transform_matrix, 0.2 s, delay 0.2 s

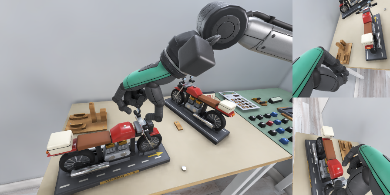R 434 -73 235, 0 1 -100, 57 82 1, 21, tips 17 20 107, 17 69 107, 6 43 74, -10 40 66, -21 39 59. L 468 299 289, -1 -1 -100, -57 82 0, 0, tips 15 -42 124, 24 -50 126, 6 -49 124, -10 -42 60, -21 -40 54. Base. Camera 214 -24 431, 81 -24 -53, -24 -97 7
right matrix: -0.824 0.567 -0.004 0.434 0.567 0.824 0.012 -0.073 0.010 0.008 -1.000 0.235; gripper: 0.021; thumb: 0.017 0.020 0.107; index: 0.017 0.069 0.107; middle: 0.006 0.043 0.074; ring: -0.010 0.040 0.066; little: -0.021 0.039 0.059
left matrix: -0.820 -0.573 -0.006 0.468 -0.573 0.820 -0.007 0.299 0.009 -0.003 -1.000 0.289; gripper: 0.000; thumb: 0.015 -0.042 0.124; index: 0.024 -0.050 0.126; middle: 0.006 -0.049 0.124; ring: -0.010 -0.042 0.060; little: -0.021 -0.040 0.054
base: 0.000 0.000 0.000

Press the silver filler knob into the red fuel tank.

right matrix: -0.991 0.134 -0.011 0.421 0.134 0.991 0.004 -0.151 0.011 0.002 -1.000 0.234; gripper: 0.011; thumb: 0.017 0.027 0.105; index: 0.018 0.066 0.106; ring: -0.010 0.040 0.065; little: -0.021 0.040 0.059
left matrix: -0.820 -0.573 -0.006 0.468 -0.573 0.820 -0.007 0.299 0.009 -0.002 -1.000 0.289; thumb: 0.016 -0.045 0.122; index: 0.023 -0.048 0.124; middle: 0.006 -0.048 0.124; ring: -0.010 -0.042 0.059; little: -0.021 -0.040 0.055
